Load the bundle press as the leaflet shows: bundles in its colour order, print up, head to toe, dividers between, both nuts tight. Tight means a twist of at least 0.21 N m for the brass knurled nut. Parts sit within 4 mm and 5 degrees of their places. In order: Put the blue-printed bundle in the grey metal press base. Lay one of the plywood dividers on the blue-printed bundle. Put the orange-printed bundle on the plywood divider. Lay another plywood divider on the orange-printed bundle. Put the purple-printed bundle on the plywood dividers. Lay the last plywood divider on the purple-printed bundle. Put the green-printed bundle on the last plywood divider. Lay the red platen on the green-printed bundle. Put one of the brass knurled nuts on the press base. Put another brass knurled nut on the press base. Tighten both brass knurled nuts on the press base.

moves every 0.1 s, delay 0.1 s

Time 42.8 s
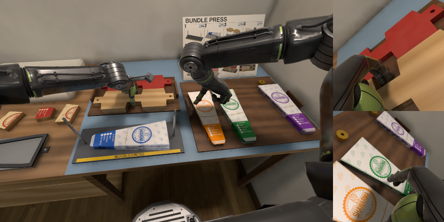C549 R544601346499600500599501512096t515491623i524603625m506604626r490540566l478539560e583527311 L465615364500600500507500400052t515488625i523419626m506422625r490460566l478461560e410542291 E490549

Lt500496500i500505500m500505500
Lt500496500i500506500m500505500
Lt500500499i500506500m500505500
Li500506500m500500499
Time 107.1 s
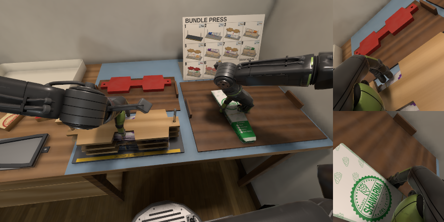C549 R573617349500600500599500512086t515495624i524599626m506594625r490541566l479539559e603538303 L467596315499600501509501400059t515491625i524417626m506416625r490460565l478460557e399519276 E490549

Rt501533500i499490502m500486499r500500497l501500497 Lt500499500
R499495499t501535499i499488502m500483498l501501497 L499497499
R499489499t501534498i499488502m500482498r500500497l501501497 L499491499l501500501
R496479498500499500500r500500497 L498484503
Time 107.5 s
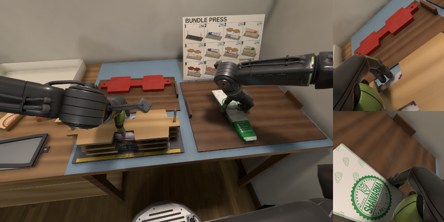C549 R573616349500600500599500512080t515500625i523596627m506593625r490541563l479540557e603538303 L467595315499600501509501400058t515490625i524417626m506416625r490460566l478460558e399519276 E490549

R491468496500497500500l500500498 L495479511501499500500l500501501
R482461494500493500500r500500497l500500498e498480496 L490481522500498500500l500501501
R472460491500489500500 L485488534
R464462488500486500500t502533498r500501497l500501498 L482494542500498500500e498504501
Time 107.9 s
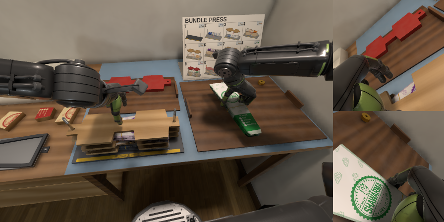C549 R568603348500600500598500519080t515500625i523596627m506593625r490541560l479540554e603532301 L464588323499600501510501401058t515490625i524417626m506416625r490460566l478461560e397516273 E490549

R458467486500483500500 L481499544e501506505
R457470485499482500500 L482500543500498500500e502508507
R456471485499482500500r500501498l500501498 L482501542500498500500e504509509
R456472485500482500500 L482501543501498500500e506509511
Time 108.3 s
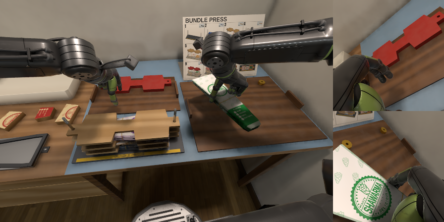C549 R550589342500600499590500543080t515500625i523596627m506593625r490542558l478541552e598524302 L457588342499600500513500401058t515490625i524417626m506416625r490460566l478461560e397519275 E490549

R456472485500482500500e474472501 L482501543501498500500e508510512
R456472486500483501500e472471499 L482500542501498500500e510511513
R455472485500482501500e474477499 L483500540501498499500e511511514
R455475485500482500500 L486500536501498499500
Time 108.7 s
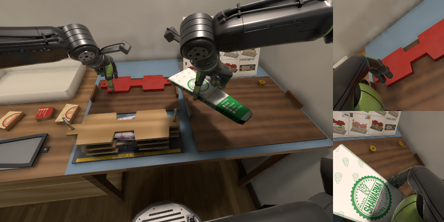C549 R528576335500600499573500568080t515500625i523596627m506593625r490542556l478542551e584511303 L448588363500600500516500401058t515490625i524417626m506416625r490460566l478461560e402524281 E490549

R456480485500482500500 L490500527
R456485485499482501500 L494500516
R455490485500481501500
R455495484500481500500e470493503 L500498500
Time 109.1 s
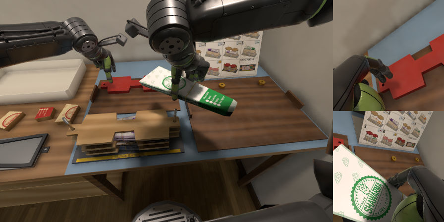C549 R511569329500600499554501584080t515500625i523596627m506593625r490542556l478542551e575507304 L445589372500600500517500402058t515490625i524417626m506416625r490460566l478461560e405527284 E490549

R455497484500482500500e469495503
R455498485500482501500e470498503
R456499486500482501500e470500503
R456499485500482501500e471505505
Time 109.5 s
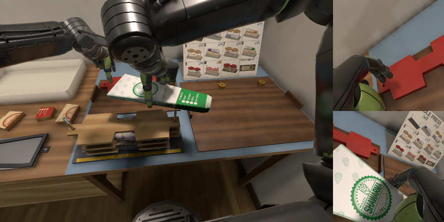C549 R491569323501600499529501596080t515500625i523596627m506593625r490542556l478542551e561505305 L445589372500600500517500402058t515490625i524417626m506416625r490460566l478461560e405527284 E490549

R456499485500481501500e470508505
R456502485500481500500
R457507485500482500500 L501499499
R465519488500486501500
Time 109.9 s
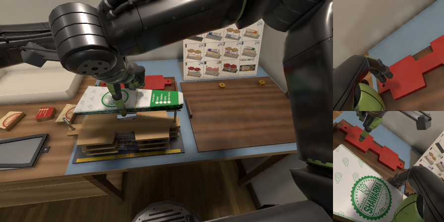C549 R469571315502600498498502600080t515500625i523596627m506593625r490542556l478542551e544508307 L445589372500600500517500402058t515490625i524417626m506416625r490460566l478461560e405527284 E490549

R481535493500492501500
R494541498500497501500
R500534499e493514506
R502521499
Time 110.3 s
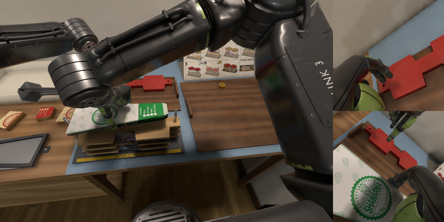C549 R464585313502600498490502599080t515500625i523596627m506593625r490542556l478542551e538515310 L445589372500600500517500402058t515490625i524417626m506416625r490460566l478461560e405527284 E490549

R502508499
hold
hold
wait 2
R502499499 L502499499
